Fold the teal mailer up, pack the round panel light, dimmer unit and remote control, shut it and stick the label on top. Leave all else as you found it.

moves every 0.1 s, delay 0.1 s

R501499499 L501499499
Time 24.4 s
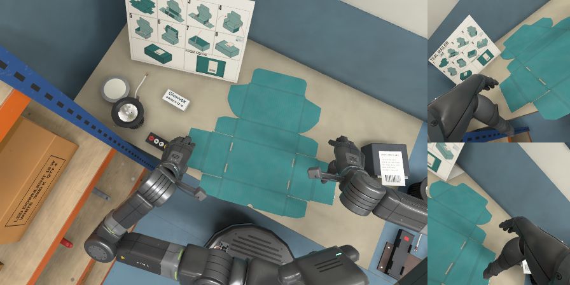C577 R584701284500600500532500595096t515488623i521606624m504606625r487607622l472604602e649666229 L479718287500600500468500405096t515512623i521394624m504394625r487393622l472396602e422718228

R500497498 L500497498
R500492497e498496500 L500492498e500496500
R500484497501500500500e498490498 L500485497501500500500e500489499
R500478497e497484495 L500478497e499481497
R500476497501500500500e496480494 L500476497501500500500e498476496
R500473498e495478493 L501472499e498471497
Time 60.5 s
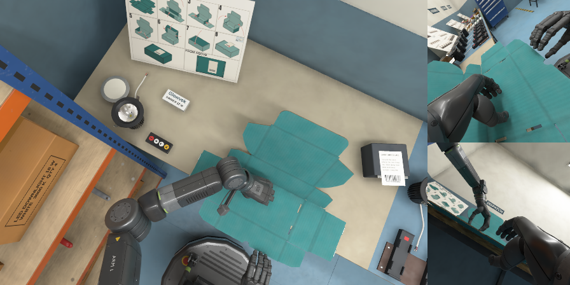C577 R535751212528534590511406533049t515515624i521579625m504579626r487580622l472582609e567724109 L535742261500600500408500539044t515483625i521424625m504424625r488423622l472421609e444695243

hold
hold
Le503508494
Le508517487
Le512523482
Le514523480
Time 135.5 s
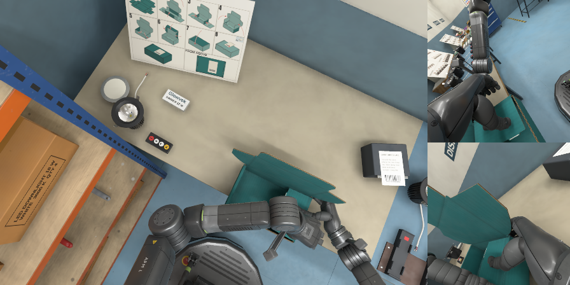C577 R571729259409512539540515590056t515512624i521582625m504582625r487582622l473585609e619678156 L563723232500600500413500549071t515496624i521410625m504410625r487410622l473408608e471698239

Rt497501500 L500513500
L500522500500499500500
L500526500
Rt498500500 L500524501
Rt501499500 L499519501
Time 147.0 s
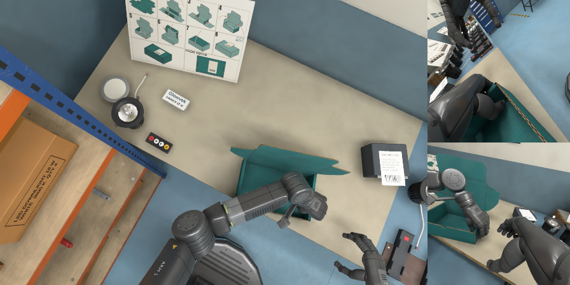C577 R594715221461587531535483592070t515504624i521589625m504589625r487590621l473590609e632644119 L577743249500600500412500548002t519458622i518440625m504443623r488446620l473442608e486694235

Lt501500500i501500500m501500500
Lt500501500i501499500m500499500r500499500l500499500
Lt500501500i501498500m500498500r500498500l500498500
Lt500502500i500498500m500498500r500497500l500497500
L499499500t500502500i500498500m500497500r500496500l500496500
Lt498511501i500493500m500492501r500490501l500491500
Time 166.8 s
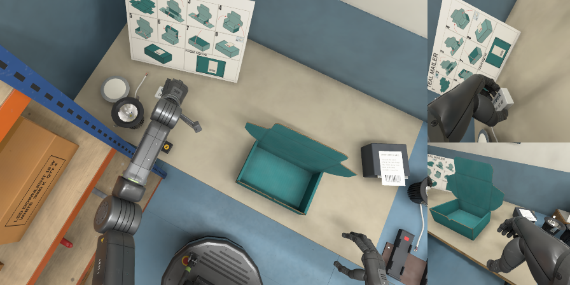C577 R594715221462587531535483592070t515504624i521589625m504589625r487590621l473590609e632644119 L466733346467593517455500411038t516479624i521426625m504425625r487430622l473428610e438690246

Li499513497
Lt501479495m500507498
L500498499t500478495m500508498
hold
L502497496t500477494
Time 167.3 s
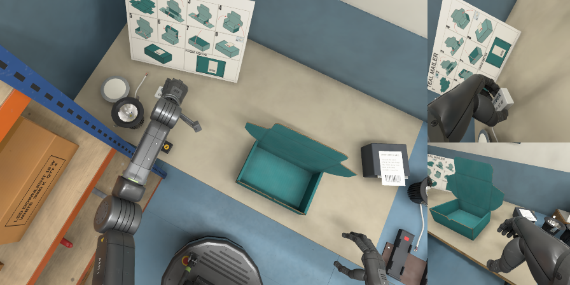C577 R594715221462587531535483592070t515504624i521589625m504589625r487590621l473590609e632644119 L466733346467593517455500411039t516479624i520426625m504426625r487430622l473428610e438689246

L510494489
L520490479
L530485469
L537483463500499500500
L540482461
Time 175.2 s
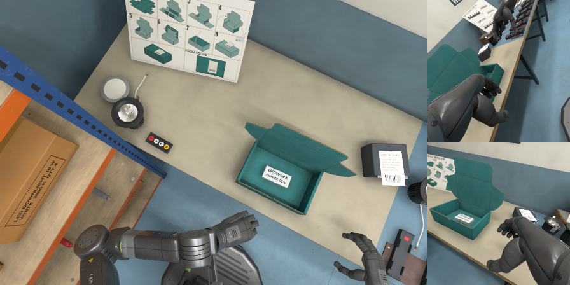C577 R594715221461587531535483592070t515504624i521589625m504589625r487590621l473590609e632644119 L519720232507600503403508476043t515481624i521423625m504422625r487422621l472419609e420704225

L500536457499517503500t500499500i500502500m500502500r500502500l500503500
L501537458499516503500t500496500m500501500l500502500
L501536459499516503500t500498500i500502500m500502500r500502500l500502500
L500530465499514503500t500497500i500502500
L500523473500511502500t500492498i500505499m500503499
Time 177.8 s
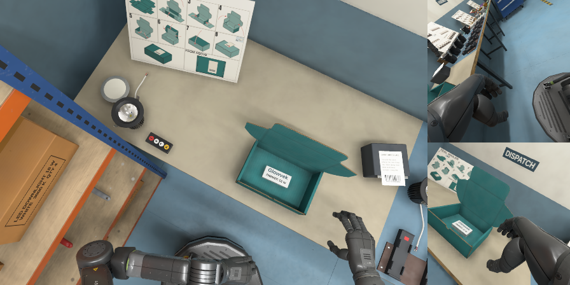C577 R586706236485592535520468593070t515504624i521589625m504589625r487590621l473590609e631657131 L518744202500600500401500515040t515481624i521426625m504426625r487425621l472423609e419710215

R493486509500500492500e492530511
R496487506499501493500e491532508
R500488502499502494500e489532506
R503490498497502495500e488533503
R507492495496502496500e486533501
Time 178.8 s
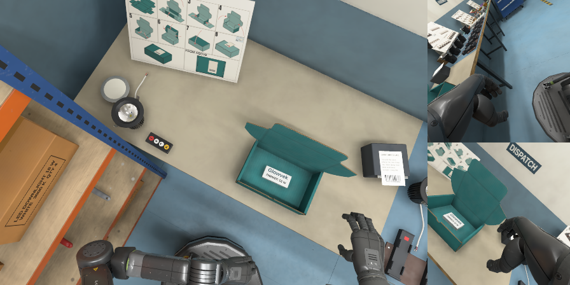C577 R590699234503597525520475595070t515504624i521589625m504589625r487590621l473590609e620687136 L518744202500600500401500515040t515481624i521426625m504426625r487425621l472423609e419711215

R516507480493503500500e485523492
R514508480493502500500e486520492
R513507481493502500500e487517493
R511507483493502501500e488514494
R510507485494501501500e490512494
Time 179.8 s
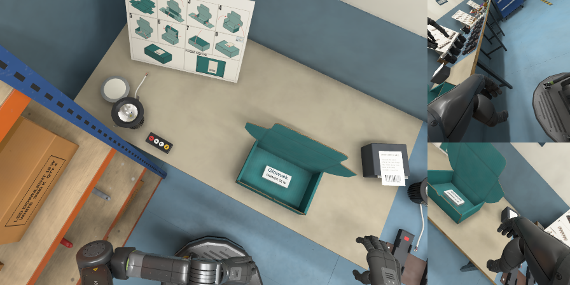C577 R600704218502600507525493596070t515504624i521589625m504589625r487590621l473590609e609702129 L518744202500600500401500515040t515481624i521426625m504426625r487425621l472423609e419710215

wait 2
R500500500
hold
Rt500495501i500507499m500503500
Rt500482498i500520494m500514497r500507499l499504499
Rt500470491i500528489m500524493r500522494l499510496
Rt498468485i500533484m500531488r500534487l497523486
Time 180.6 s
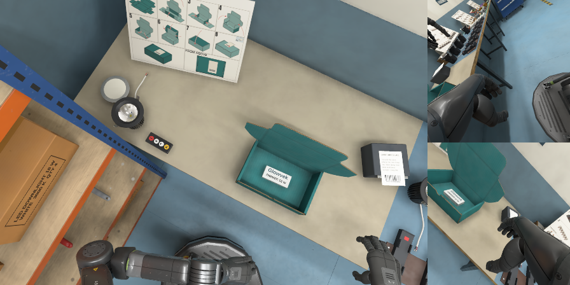C577 R600705218502600507526493596081t514499624i521596624m504593625r487591621l473591609e609702129 L518744202500600500401500515040t515481624i521426625m504426625r487425621l472423609e419710215

Rt499476485i500523487m500528486r501532485l497529479
Rt500487489l498522483
Rt502495494m500509494r500509494
Ri500501499l499505494
hold
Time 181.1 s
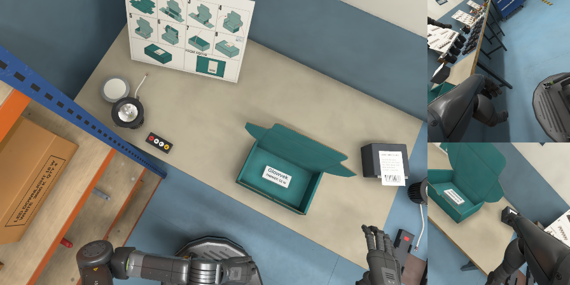C577 R600705218502600507526493596096t514464607i521629608m504629609r488629606l470621588e609702129 L518744202500600500401500515040t515481624i521426625m504426625r487425621l472423609e419710215

Rr500501499e488512507
Re475522514
Re466527519
Re465523520
Re464521522
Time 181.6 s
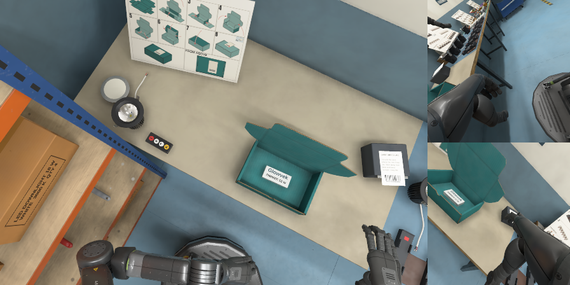C577 R600705218502600507525493596096t515464606i521630607m504630608r487631604l469625584e601709133 L518744202500600500401500515040t515481624i521426625m504426625r487425621l472423609e419711215

R500499501e464518523
Re463515524
Re463512524
Re467509522
hold
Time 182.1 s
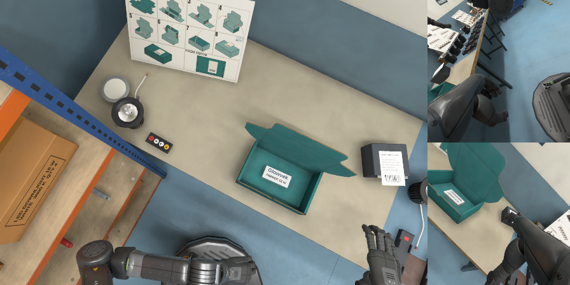C577 R600705218501600507525493596096t515464606i521630607m504630608r487631604l469625584e583718145 L518744202500600500401500515040t515481624i521426625m504426625r487425621l472423609e419710215

R500499500
hold
hold
B500500502
B501501508
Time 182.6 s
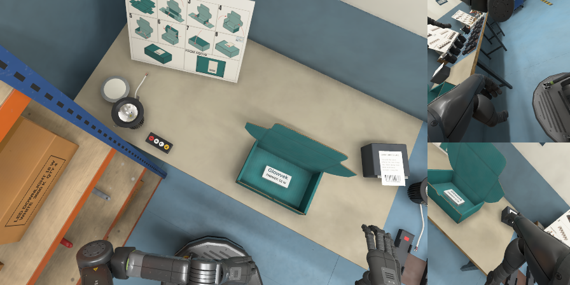C577 R600705218502600507525493596096t515464606i521630607m504630608r487631604l469625584e578719148 L518744202500600500401500515040t515481624i521426625m504426625r487425621l472423609e419711215

B502502519
B503504531
B504505542
B505506552
B506507561
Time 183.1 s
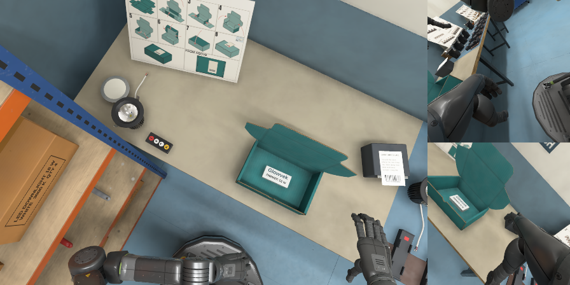C577 R593705228501600507518493598096t515464606i521630607m504630608r487631604l469625584e577719156 L513744205500600500400500507040t515481624i521426625m504426625r487425621l472423609e413711210

B507509568
B508510575
B508510580
B508510582
B508510584
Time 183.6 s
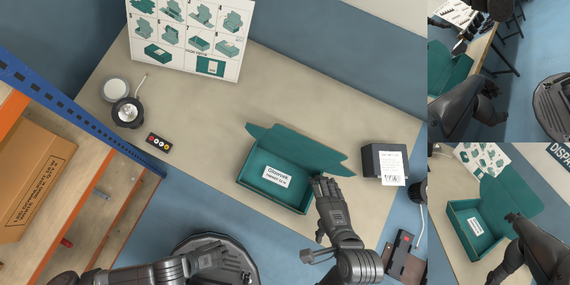C577 R568705253500600507493493600096t515464606i521630607m504630608r487631604l469625584e571719180 L496744212500600500402500482040t515481624i521426625m504426625r487425621l472423609e398711192

B508510583
B508510582
B507510578
B507509572
B506508565
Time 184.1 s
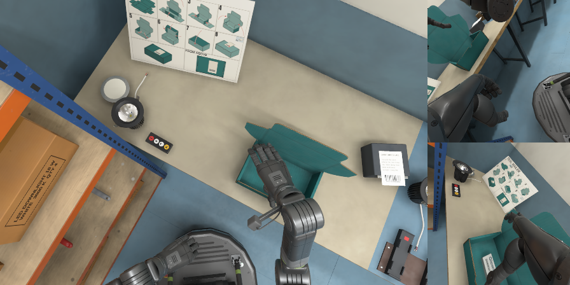C577 R531705275498600506464493593096t515464606i521630607m504630608r487631604l469625584e555719205 L474744214500600500411500455040t515481624i521426625m504426625r487425621l472423609e386711166

B506507558
B505506547
B504504537
B502503526
B501502514
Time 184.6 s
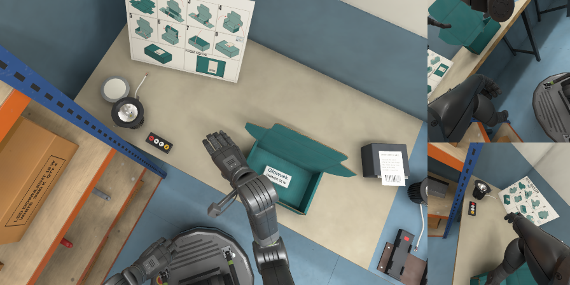C577 R504705282497600506447493585096t515464606i521630607m504630608r487631604l469625584e541719219 L460744212500600500421500438040t515481624i521426625m504426625r487425621l472423609e383711148

B504500509
B514498517
B528497533
B542497550
B552497563
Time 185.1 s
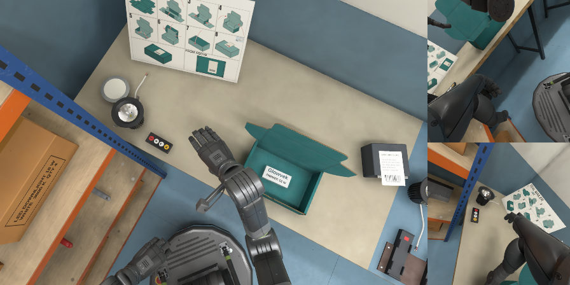C577 R495704287496600506442492581096t515464606i521630607m504630608r487631604l469625584e535719227 L455744214500600501426500433040t515481624i521426625m504426625r487425621l472423609e382711146

B557497569
B558497570
B553497565
B544497554
B531497538
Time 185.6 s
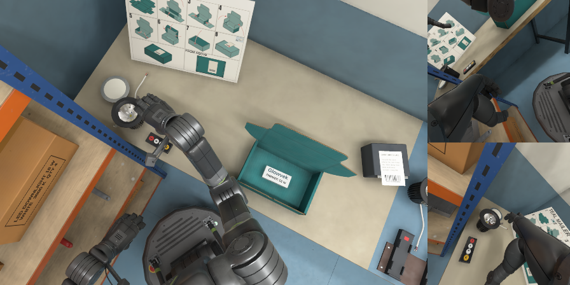C577 R455705314495600504424493565096t515464606i521630607m504630608r487631604l469625584e509719263 L434744233500600500443500418040t515481624i521426625m504426625r487425621l472423609e379711149

B516498520
hold
hold
hold
hold
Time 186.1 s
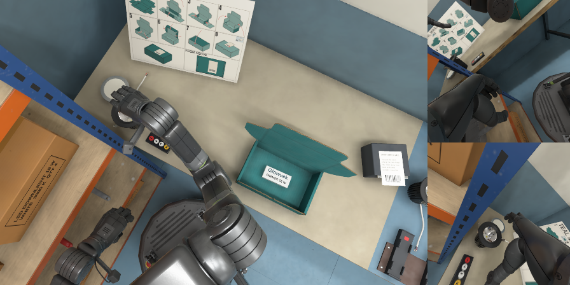C577 R443704318494600504420493559096t515464606i521630607m504630608r487631604l469625584e500719272 L427744236500600500449500414040t515481624i521426625m504426625r487425621l472423609e379711149

hold
hold
hold
hold
R499502511500500499500t500501501i500499501m500499501r500499501l501499501e507496510
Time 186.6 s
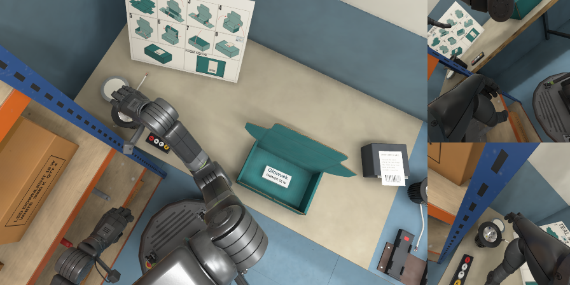C577 R442705318495600504420493560096t515464606i521630607m504630608r487631604l469625584e500719272 L427744237500600500449500414040t515481624i521426625m504426625r487425621l472423609e378711149

R497506524499500498500t500503502i500498501r500496504l501497503e512492519
R496511539498500498500t500509507i500494504m500496502e509488524
R493513546497500498500t500503504i500495504m500495504r500496504l501498503
R487513548498499498500m500495505r500496503
R479512545499499498500t500500501i500497503m500496504r500495504l501499502
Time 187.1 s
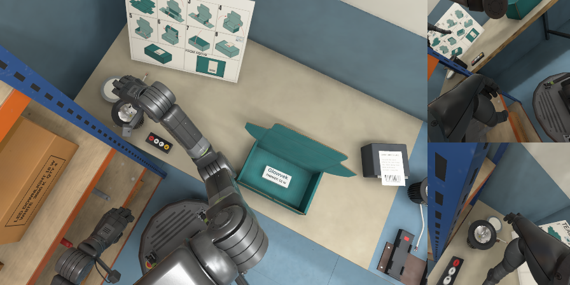C577 R441709331498600501420497560096t515470611i521625610m504627611r487627608l470622587e503715281 L427744237500600500449500414040t515481624i521426625m504426625r487425621l472423609e378711149

R469510540500499499500t500502502i500497503m500496503l501496504
R462508535500498499500t500503502i500496503m500495503r500495503l501495505
R456507530t500503502i500496503r500497502
R453507527501498500500t500503502i500495504m500496504r500496503l500498502
R453512524501498501500t500503502i500497503e476475516
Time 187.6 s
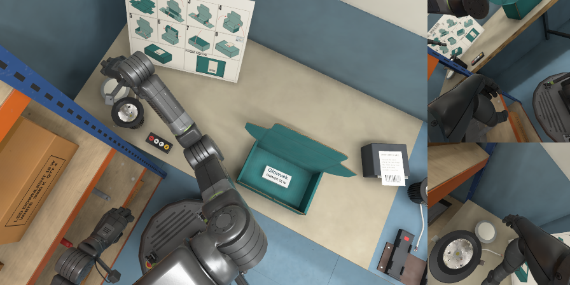C577 R426714351501600499418501557096t515471613i521620615m504620616r487620613l472615594e492704291 L427744237500600500449500414040t515481624i521426625m504426625r487425621l472423609e378711149

R457519521501498501500t500503502i500497502m500497502r500497502l500499501e482476515
R472533513501499501500t500503502e494488509
R484543504t500503501i500496501m500497500e502500500
R495543499t500506502i500495502m500497501e506508495
R498534498t500501501i500501500m501500500
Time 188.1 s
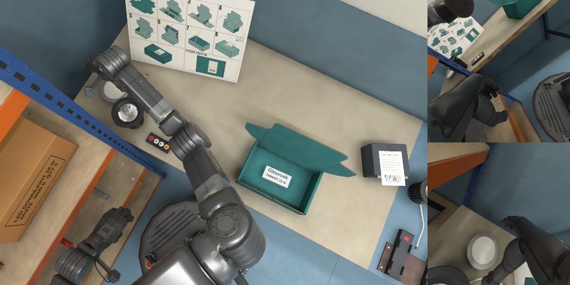C577 R409727360501600499417501555096t515477617i521615618m504616619r488617615l472614595e484696296 L427744237500600500449500414040t515481624i521426625m504426625r487425621l472423609e378711149

R499519497t500502501i500501500
Rt500498500i500503499m500502500
hold
hold
hold
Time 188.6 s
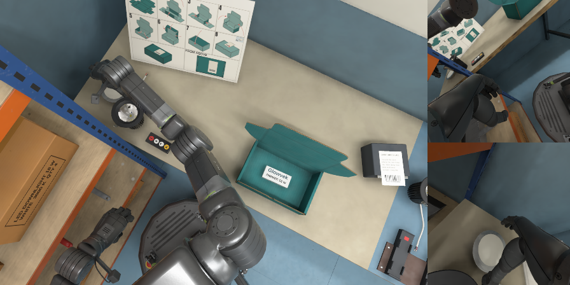C577 R408736359500600500417500555096t515478618i521616618m504617619r488617615l472614595e485698295 L427744237500600500449500414040t515481624i521426625m504426625r487425621l472423609e378710149

hold
R501499500
R501499501
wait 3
R501507499
R501516499
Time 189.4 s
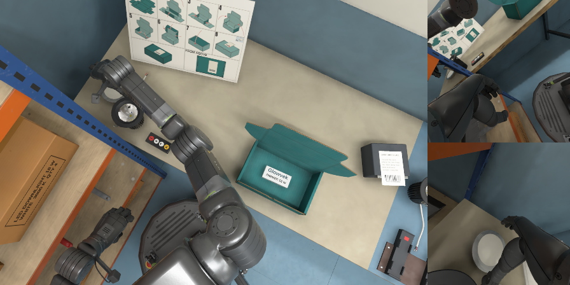C577 R408736359500600500417500555096t515478618i521616618m504617620r488617615l472614595e485698295 L427744237500600500449500414040t515481624i521426625m504426625r487425621l472423609e378710149

R501520499
R500517499
R500513499
R500510499
R501505500
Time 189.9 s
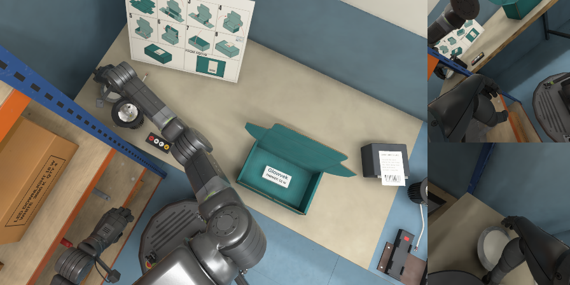C577 R408745359500600500417500555096t515478618i521616618m504617620r488617615l472614595e485699293 L427744237500600500449500414040t515481624i521426625m504426625r487425621l472423609e378710149

hold
hold
Rt500503501i500497502m500496502r500498502l500497502
Rt500509505i500491505m500491505r500492505l500492506
Rt500510505i500491505m500493503r500493504
Rt500505502i500496502m500498501r500494503
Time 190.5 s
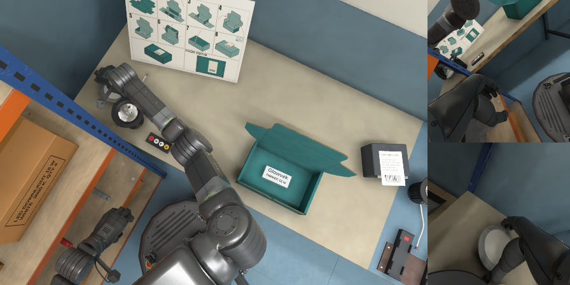C577 R408746359500600500417500555096t515480619i521613620m504613621r488615617l472611598e485699293 L427744237500600500449500414040t515481624i521426625m504426625r487425621l472423609e378710149

Rt500503501i500499501m500498501r500498501l500497502
Rt499500500i500496502m500496502r500496502l500496502
Rt500497499r500496501l500497502
Rm500496502r500496501
Rt500504501i500498501m500501500r500495500l500498501
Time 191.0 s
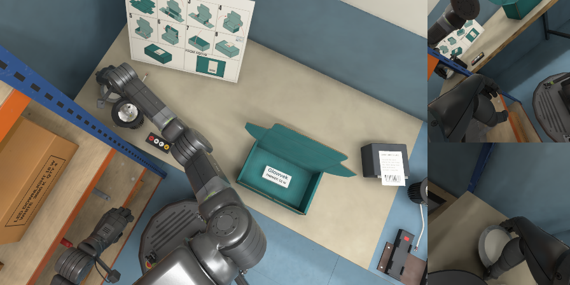C577 R408746359500600500417500555096t515485622i521607624m504607625r488607621l472603603e485699293 L427744237500600500449500414040t515481624i521426625m504426625r487425621l472423609e378710149

Rt500510503i500497501m500501499
Rt500514504i500495502m500499500
Rt500512503m500498500
Ri500493502
Rt501512503i500491502m500495500r500494500l500496502
Rt500509503i500492502
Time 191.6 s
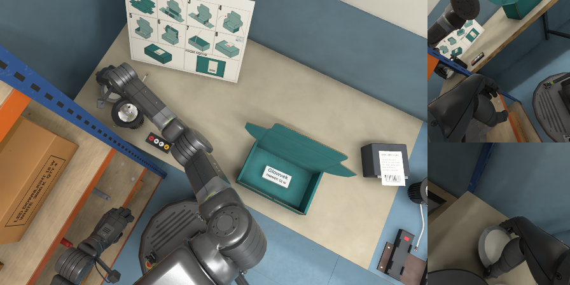C577 R408746359500600500417500555096t515488623i521605624m504605625r488602621l472601604e485699293 L427744237500600500449500414040t515481624i521426625m504426625r487425621l472423609e378710149

Rt500508503i499493502m500497501r500498501
Rt500508503i499495502m500499501r500498501
Rt500508502i499496501
R500498500t500512504i500492502m500498500r500499500
R500495500t500516504i500490502m500497500
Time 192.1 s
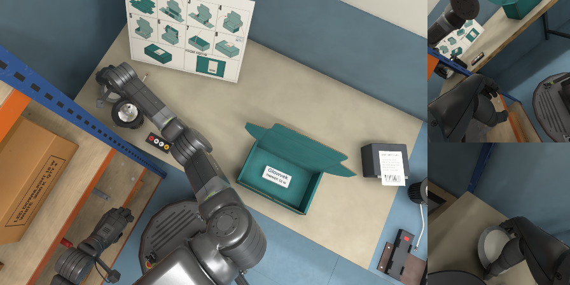C577 R408746359500600500417500555096t515486622i521604625m504604625r487600622l473597606e484699293 L427744237500600500449500414040t515481624i521426625m504426625r487425621l472423609e378710149

R500493500t500517504i500490502m500496500
Rr501498500
Rt500515504
hold
Rr500497501
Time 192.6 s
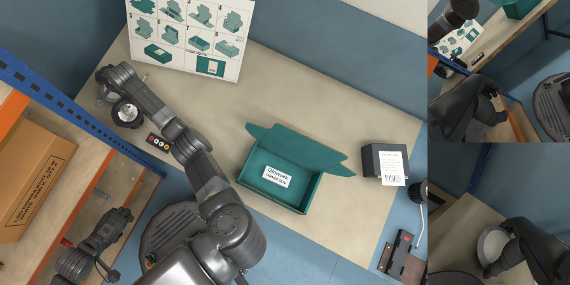C577 R408744359500600500417500555096t515488623i521603625m504602625r488600621l473597606e485699294 L427744237500600500449500414040t515481624i521426625m504426625r487425621l472423609e378710149

Rt500511503i499493502m500498500r500498501
R501501499t500503501i500498501m500499500r500499500
R501504499t500499500i500500499r500500499
R501506499501500501500t500498499i500501499m500501500r500502499
R501506499r500501500
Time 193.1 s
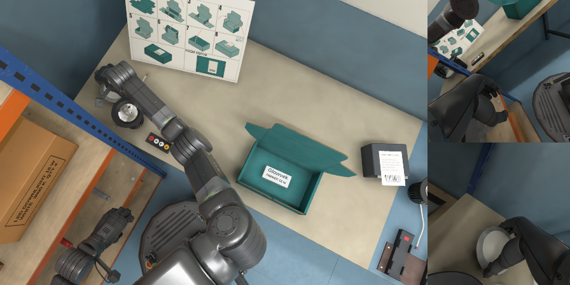C577 R408744359500600500417500555096t515488623i521602625m504601625r488599621l473597606e484699294 L427744237500600500449500414040t515481624i521426625m504426625r487425621l472423609e378710149

Rm500502500r500501500l500501500
R500501500t500501501i500501501r500501500l500502499
Rt500501500i500502500m500503500r500502500l500503499
R500501500t500502501i500500501m500501500r500501500l501500500
R500500500t500500499i500501500m500503500r500502500l500503499
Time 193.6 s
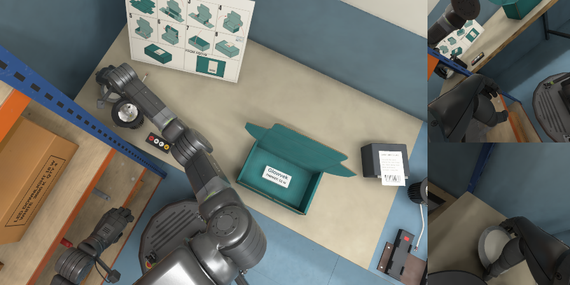C577 R408746359499600500417499555096t515485622i521605624m504604625r488602621l473598606e485700293 L427744237500600500449500414040t515481624i521426625m504426625r487425621l472423609e378710149

R500501500t500499498m500501500
hold
Rt499499499i500495501m500495500r500496501l499500500
Rt499497499
Rt500497499i500501500m500495500
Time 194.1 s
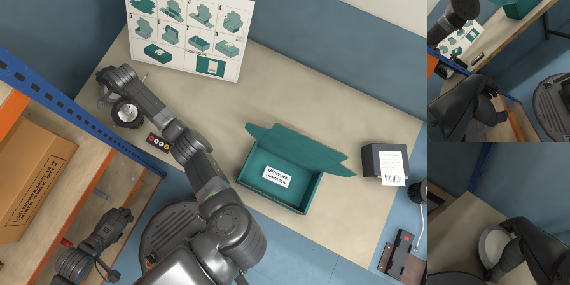C577 R408746359499600501417499555096t516484620i521607624m504606625r487603621l473599605e485700293 L427744237500600500449500414040t515481624i521426625m504426625r487425621l472423609e378710149

Rt500499500i500497501m500500501r500497500l499500500
Rt500507503i500493502m500499501r500499500l499502499
Rt500514504i499488502m500497500
Rt500517504i499489502m500495500r500498500l500501500
hold
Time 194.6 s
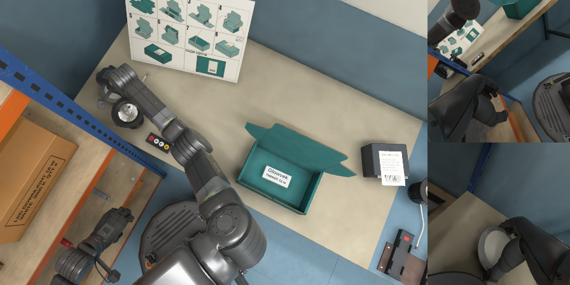C577 R408746359499600501417499555096t515484621i521601625m504601626r488599622l472597606e485700293 L427744237500600500449500414040t515481624i521426625m504426625r487425621l472423609e378710149

Rt499514503i499486502m500494500l500499501
Ri500485502r500496501
R501499499501500501500t499513502
R501500499
hold
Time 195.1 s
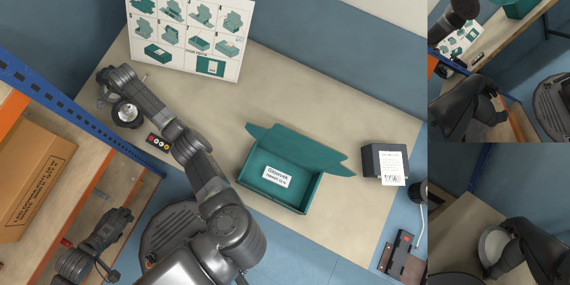C577 R408746359499600501417499555096t515486622i522601625m504600625r487598622l473595607e485700293 L427744237500600500449500414040t515481624i521426625m504426625r487425621l472423609e378710149

R500500500
R500497500t498512502r501497500
R500495500
R500492500
R500491500t497508501i499489502m501496500
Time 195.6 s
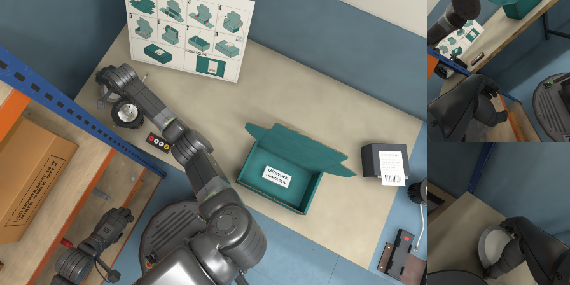C577 R408745359499600501417498555096t516487622i522601625m504600625r487599622l473594607e485700293 L427744237500600500449500414040t515481624i521426625m504426625r487425621l472423609e378710149

Rt497505501i499491503m501497501
R501496500t497504500i499491502
Ri499489503
Rt498512502i499486502m500495500
R500498499
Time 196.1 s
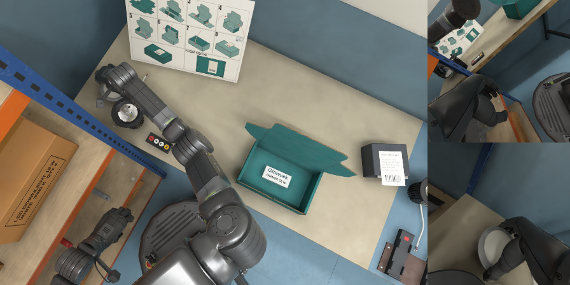C577 R408743359498600501417498555096t514485621i522601625m504600626r487598622l473594607e485700293 L427744237500600500449500414040t515481624i521426625m504426625r487425621l472423609e378710149

R506497501500499500500t499513503
R516497505r501497500
R526497508
R532497508
R534496506
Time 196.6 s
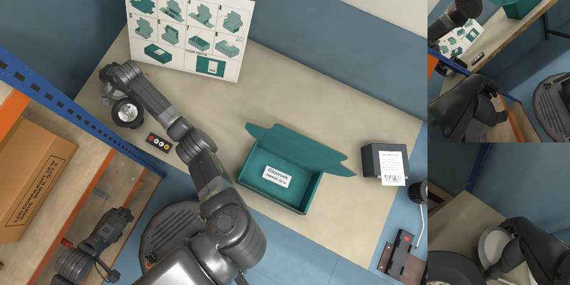C577 R413743361498600501416498555096t514486622i522601625m504599625r488598621l473594607e489701294 L427744237500600500449500414040t515481624i521426625m504426625r487425621l472423609e378710149

R536497503500501500500t499510502i499488502r500496501
R536498499500502500500t500508502i499489502m500497501
R536499496499503500500i499490502r500497501
R535499492499504500500t500507502i499491502m500498501r501498500
R534499490500504500500t499508501i499490502
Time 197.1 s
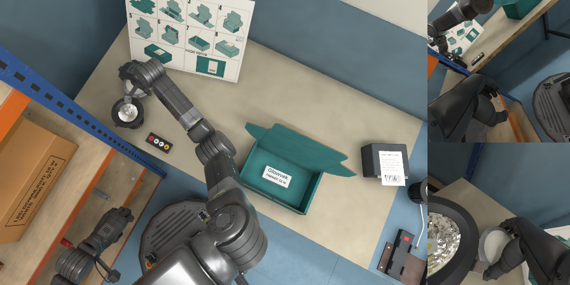C577 R431742362498600501418498557096t515485622i521601625m504599626r487597622l473594607e504706292 L427744237500600500449500414040t515481624i521426625m504426625r487425621l472423609e378710149

R531499488500504499500t499509502i499489502m500497500
R527499486500504500500t499512502i499487502
R520499488m500496500r500497501
R510500493
Rt498511502i499486502
